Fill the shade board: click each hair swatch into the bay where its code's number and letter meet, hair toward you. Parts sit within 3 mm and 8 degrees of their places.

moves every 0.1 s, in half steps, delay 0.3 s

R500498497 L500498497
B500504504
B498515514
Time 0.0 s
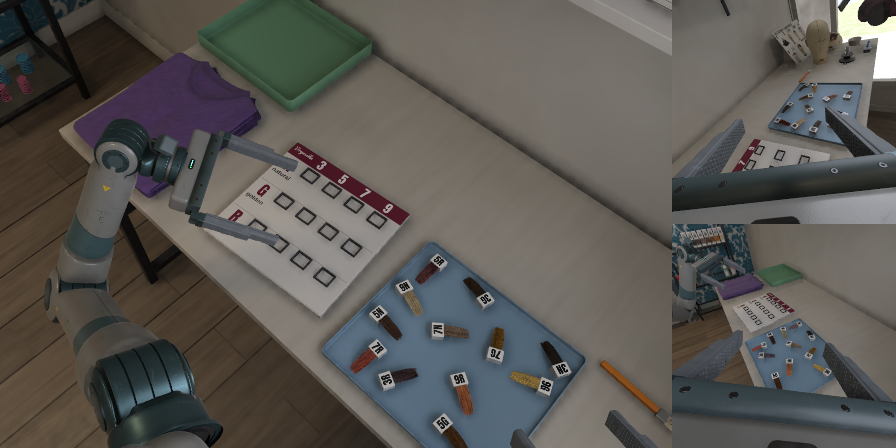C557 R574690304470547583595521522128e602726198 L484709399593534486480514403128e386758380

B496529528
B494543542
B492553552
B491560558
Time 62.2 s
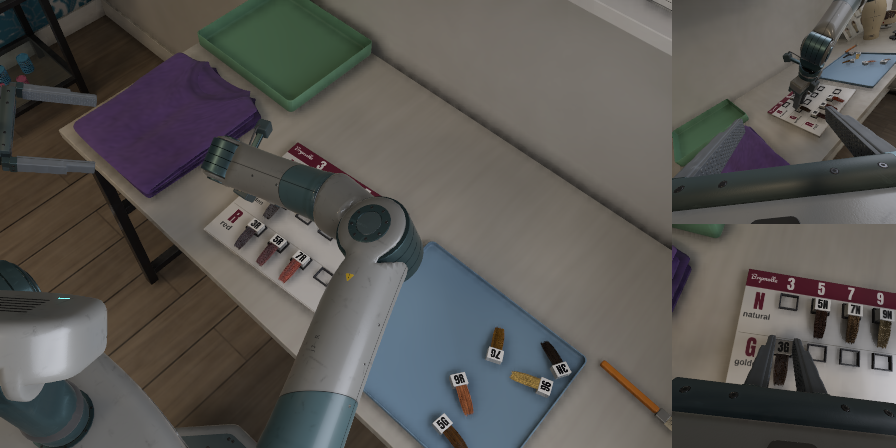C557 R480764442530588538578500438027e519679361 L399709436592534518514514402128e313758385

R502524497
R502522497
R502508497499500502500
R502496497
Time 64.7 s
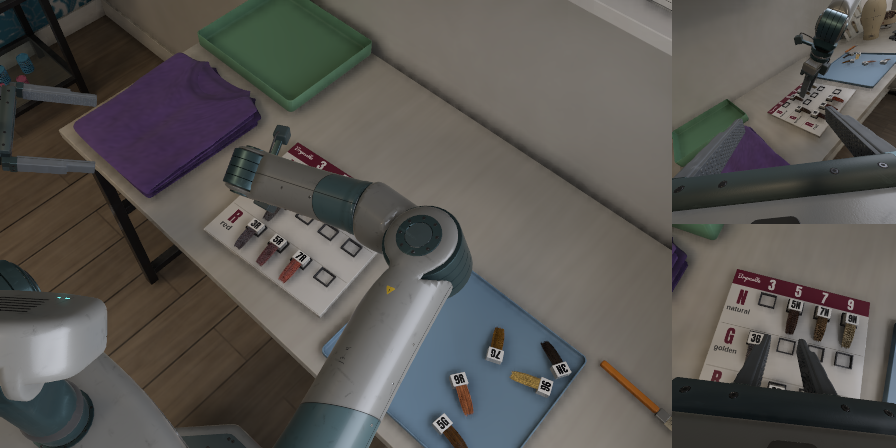C557 R490754430526587542585500447042e536670351 L399709436592534518514514402128e313758385

R609500369497466500500e622496339
R609500369497466500500e613500328
R609500369497464500500e601502317
R608500370497464500500e589506306
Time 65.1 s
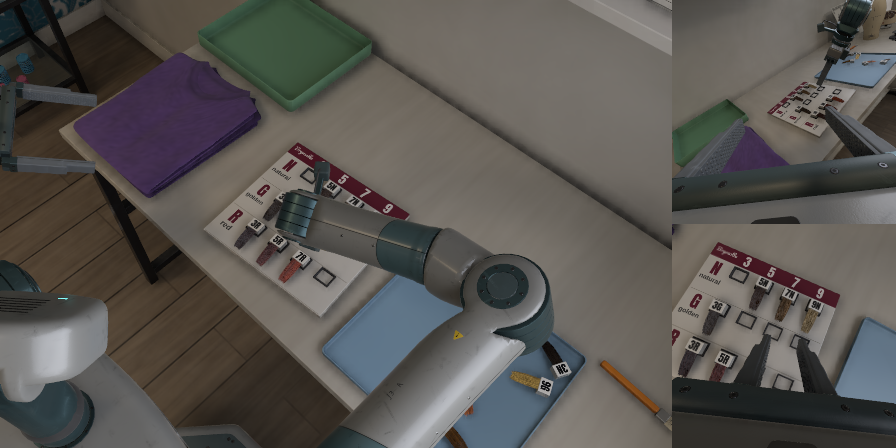C557 R506753411517587546593500464042e558667330 L399709436592534518514514402128e313758385

R609500369497466500500e575508298
R608500370499466502500e558510291
R608502370500466500500e543514288
R608506370500466500500
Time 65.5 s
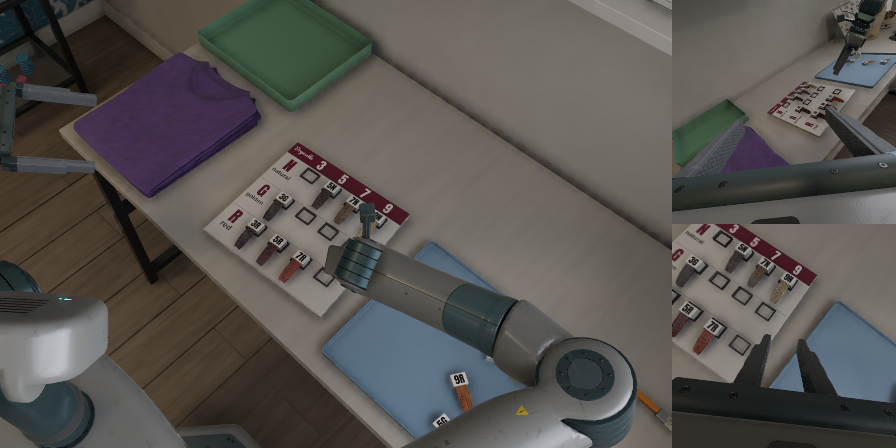C557 R523754391509588547598500482042e574668302 L399709436592534518514514402128e313758385

R608510370498466499500
R605516373498466499500
R597522385498468499500e491540335
R581528401500472500500e485538368
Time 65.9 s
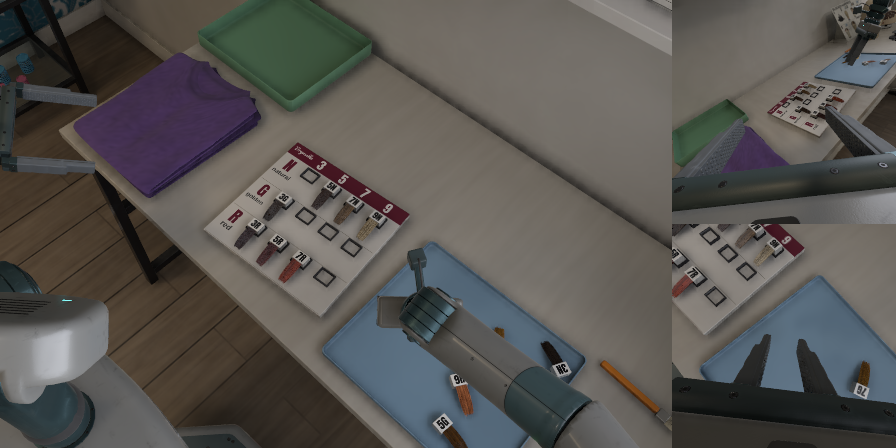C557 R540754371500588548600500500042e582670270 L399709436592534518514514402128e313758385

R563532424500480500500
R545532446500486500500
R526524467
R513514482498496499500
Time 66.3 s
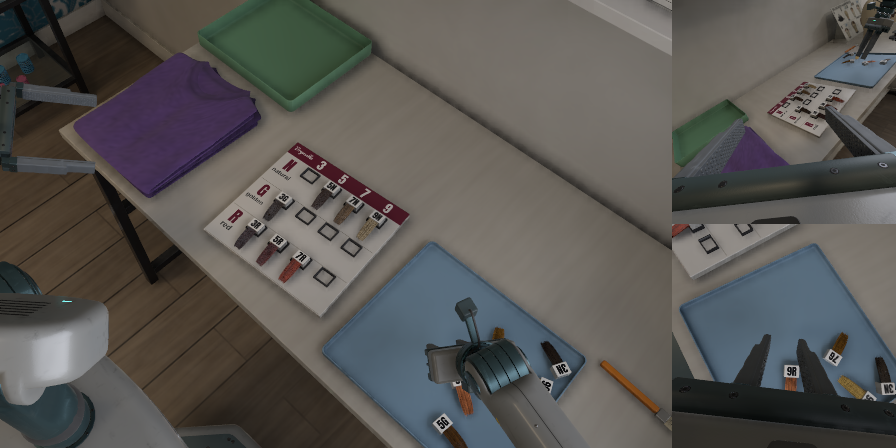C557 R555757353492588547599500517042e581676242 L399709436592534518514514402128e313758385

hold
hold
hold
R500520497
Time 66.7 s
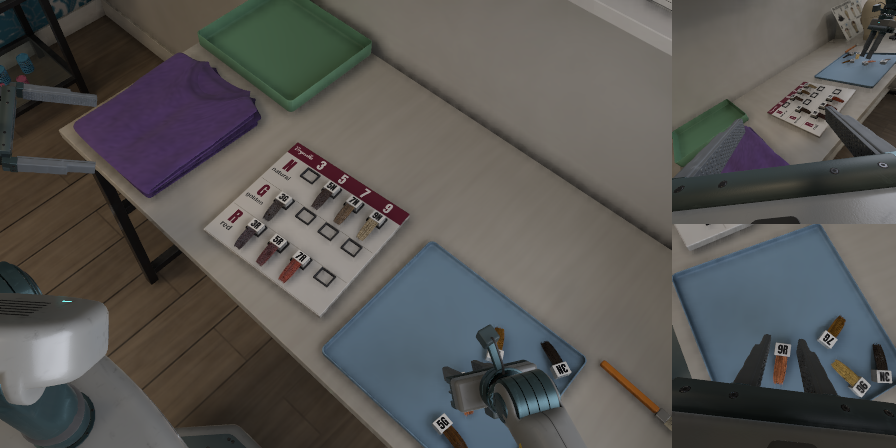C557 R560761346489588546597500523042e580680234 L399709436592534518514514402128e313758385

R500538497
R500544497498498499500
R500534500
hold
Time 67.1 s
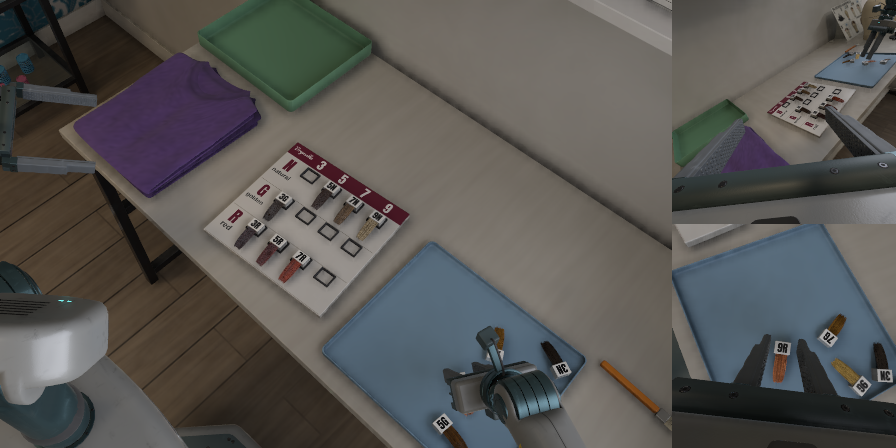C557 R560764346489588545597500523042e580681235 L399709436592534518514514402128e313758385

R498508499500500500460
R498502499500500500460
R500500497500500500470
hold
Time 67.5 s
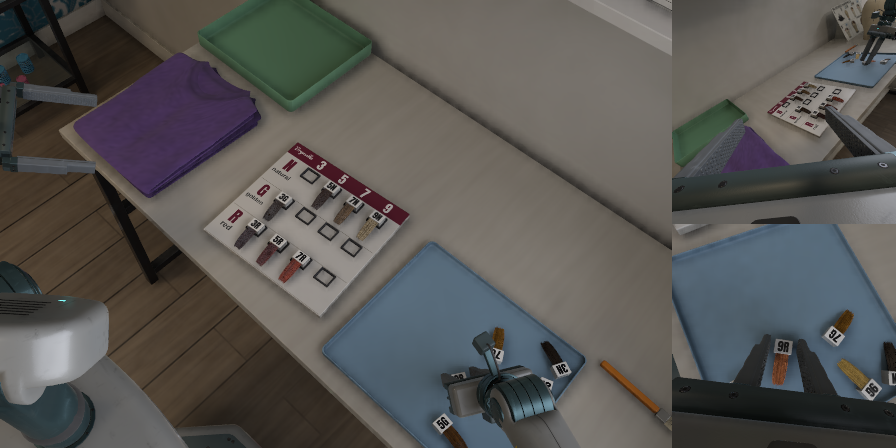C557 R561768346489589545597500524042e581682236 L399709436592534518514514402128e313758385

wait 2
R498480499
R497462500500502500500
R490446508500504500500
R477444518500510500500e501470520
R456450535500518500500e506462543
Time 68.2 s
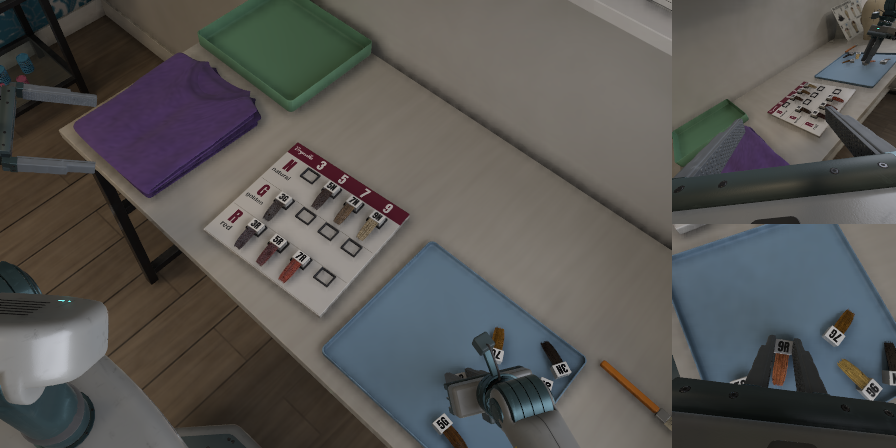C557 R561768346489589545597500524027e581682236 L399709436592534518514514402128e313758385

R435454555500528500500e511460578
R411466572500538500500e518482615
R395474588500546500500e518504656
R380484599502552501500
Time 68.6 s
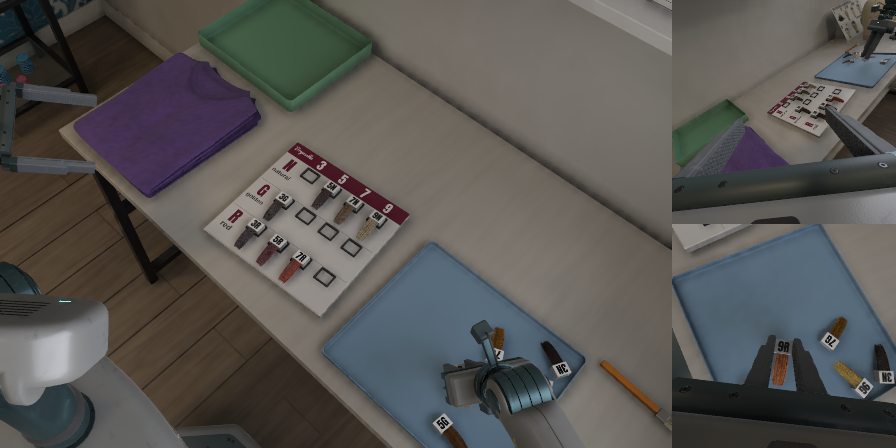C557 R558760348491589545598500519027e581678238 L399709436592534518514514402128e313758385

R371490608504556501500
R365494613504558501500e469496754
R362498614504558501500e440494768
R361502615503560500500e419496767
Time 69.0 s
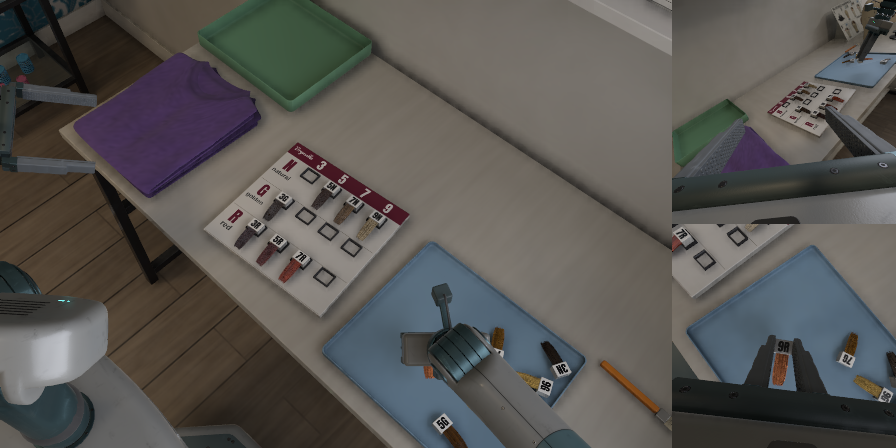C557 R544756361501589545600500498027e584676258 L399709436592534518514514402128e313758385

R362508611503560500500e391504758
R373514602503554500500e382512725
R388518588503548500500e386518684
R413520566503536500500
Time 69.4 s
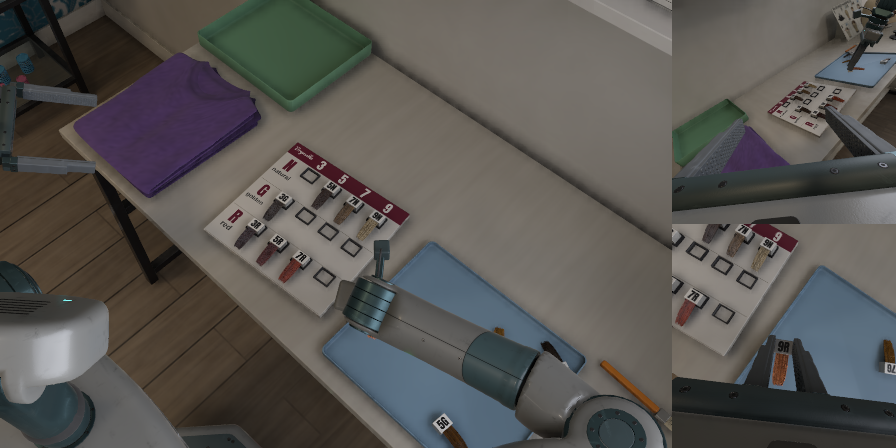C557 R524756378515589543595500468027e578675298 L399709436592534518514514402128e313758385

R438522547502526501500
R462518527502516501500
hold
hold
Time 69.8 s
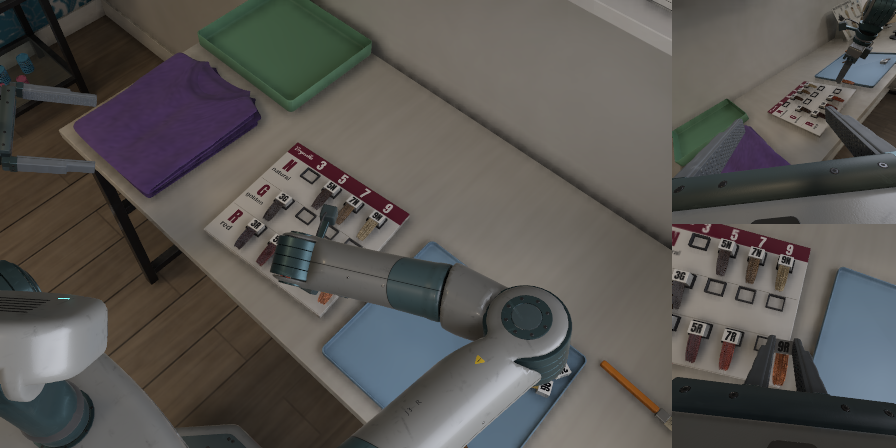C557 R506759394526589538583499444027e561677329 L399709436592534518514513402128e313758385

hold
hold
R501508498
R500516497501502498500
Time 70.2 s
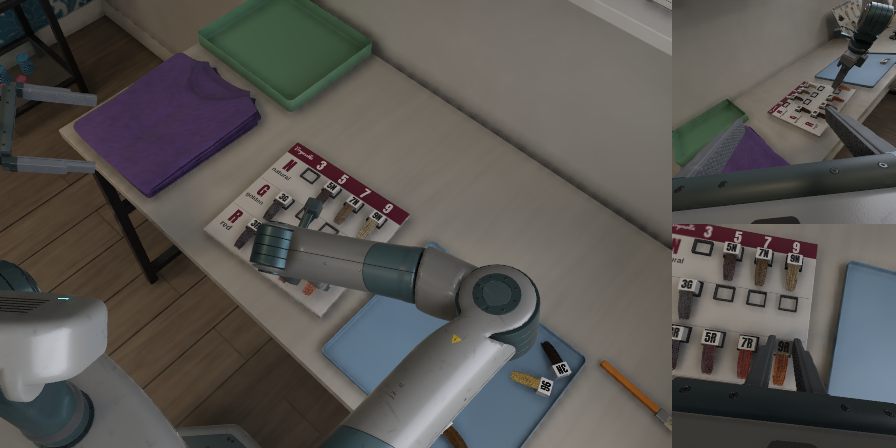C557 R501761397529589536579500438027e556680336 L399709436592534518514514402128e313758385

R500522497
R500522497
R500522497
R501522498
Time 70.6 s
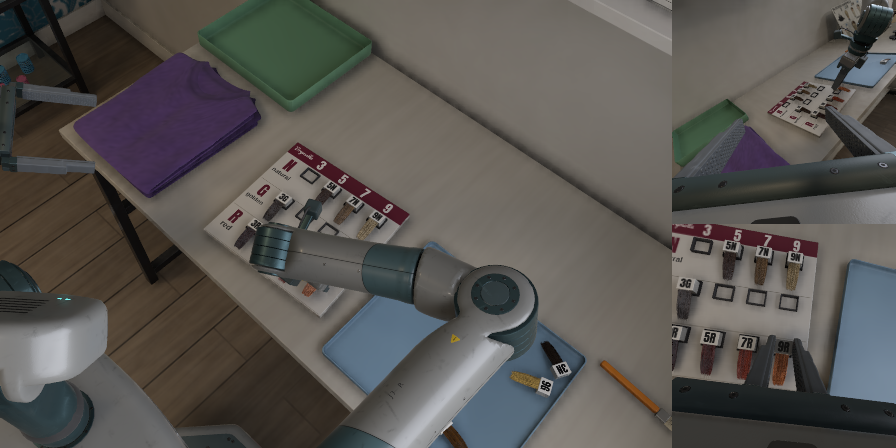C557 R501763397529589536578500438027e556681336 L399709436592534518514514402128e313758385

R501524498
R500528500
R501526498
R501524498
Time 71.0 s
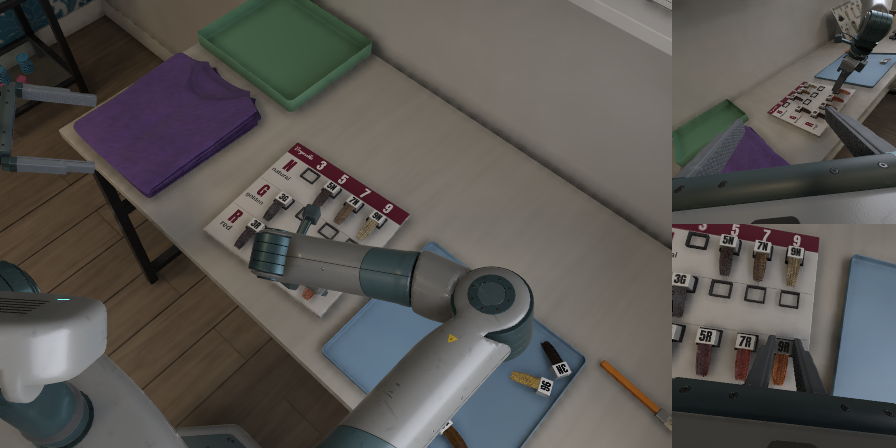C557 R501766397530588537578500437027e555683337 L399709436592534518514514402128e313758385

R501510498e500500500
R501498498e501490498
R501494498
hold
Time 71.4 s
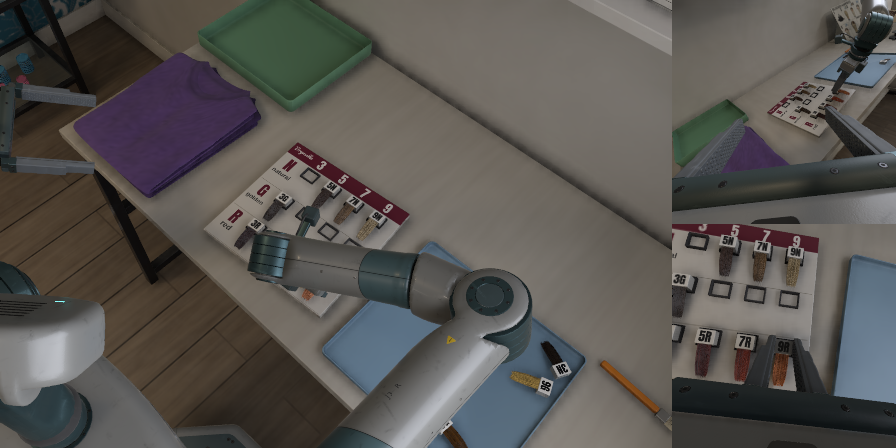C557 R501766397530588537578500437027e555684338 L399709435592534518514514402128e313758385

hold
hold
hold
R500496500499500502515
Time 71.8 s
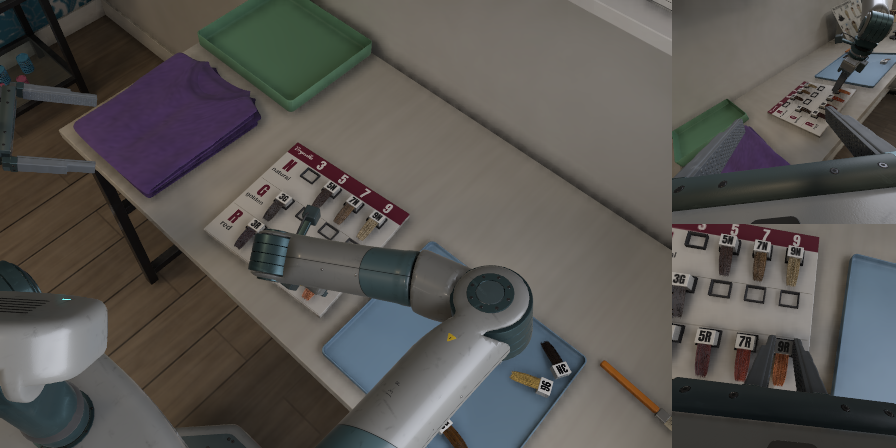C557 R501766397530588537578500437027e555683338 L399709436592534518514514402128e313758385

hold
hold
R500492497
R500478497
R501464496500498500500
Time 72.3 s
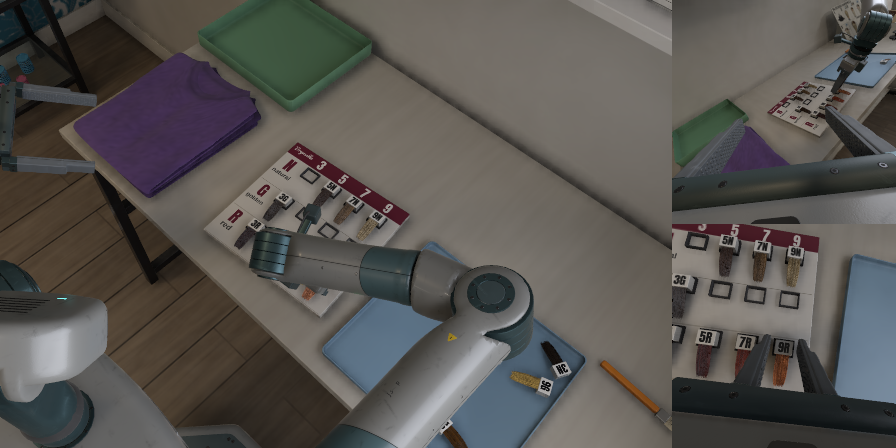C557 R501765397529588536578500437042e555683337 L399709436592534518514514402128e313758385

R506456495500492500500
R514454490500482500500
R527456485499464502500
R540462477498446503500e567468408
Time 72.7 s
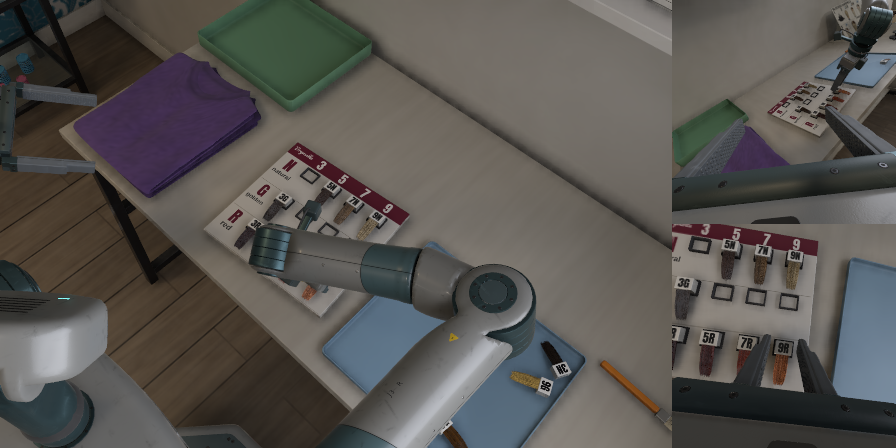C557 R501762397529589536578500438042e555681337 L399709436592534518514514402128e313758385

R555472470495426504500
R565480462493412503500e591474352
R569486460493406503500e582478347
R569490460493406503500e569486355
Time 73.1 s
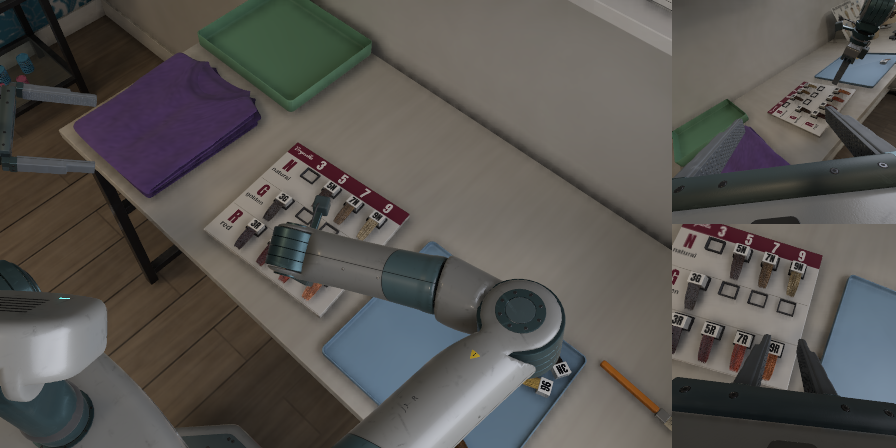C557 R506756395519589541591500458042e564675324 L399709436592534518514514402128e313758385

R567494464494408501500e554494374
R564496464496410499500
R564498464496412499500
R565498462494412498500
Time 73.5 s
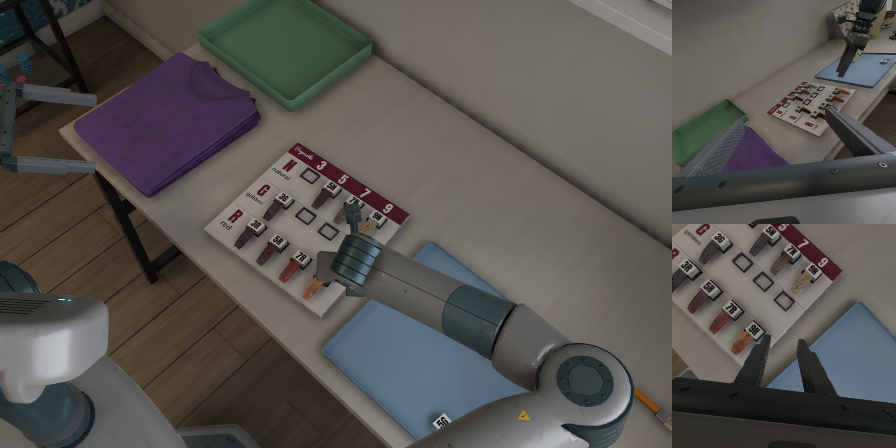C557 R516754389500591541600500500042e574673307 L399709436592534518514514402128e313758385

R565498462495412497500e523548443
R568498462495410497500e519554455
R570500459496406495500
R575498455495400494500
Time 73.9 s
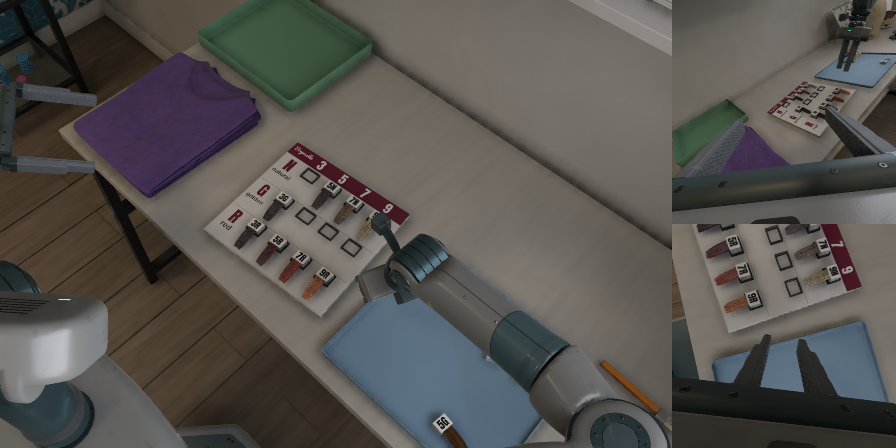C557 R526754384483593534589500545042e580674291 L399709436592534518514514402128e313758385

R579498453496396492500
R580498451496392492500
R583498451497390493500
R586500450499388492500e496508519
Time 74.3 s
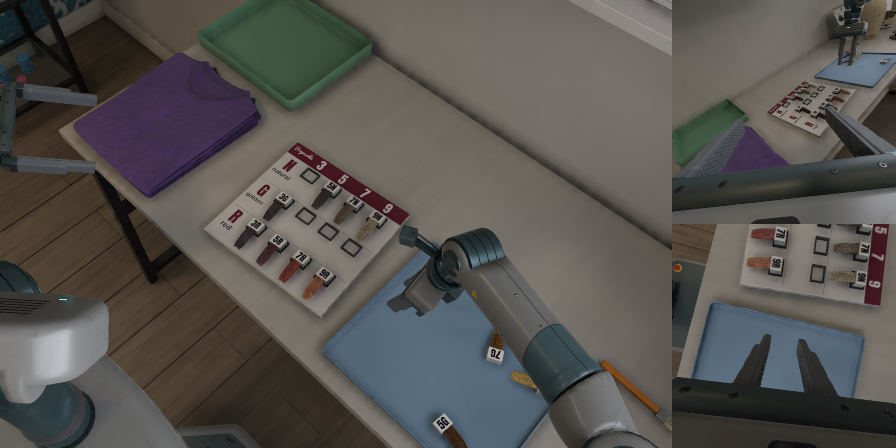C557 R537754378472594520557500582042e582681285 L399709436592534518514514402128e313758385

R586500450500386490500e495502521
R589500450501386488500e495500521
R589502450502386490500e497502515
R590506451504388491500e499504509
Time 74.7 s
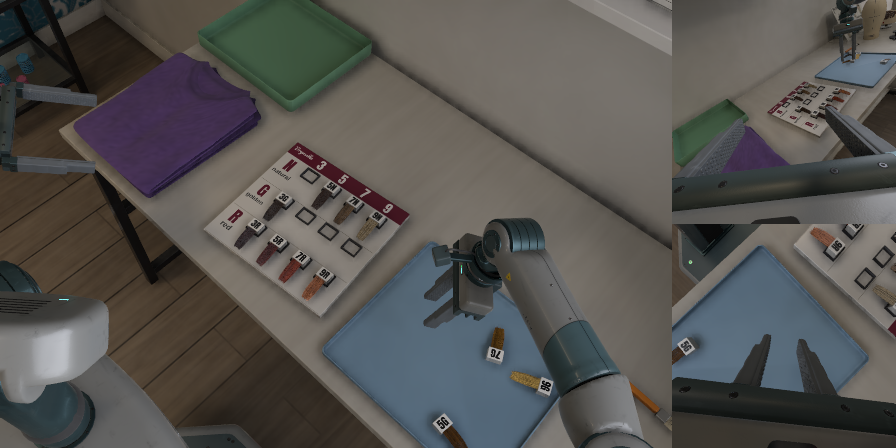C557 R549755371470595501503500600042e582685286 L399709436592534518514514402128e313758385

R592512452504388491500e500502500
R591516454506390492500
R580522458505400493500
R568526465505416493500
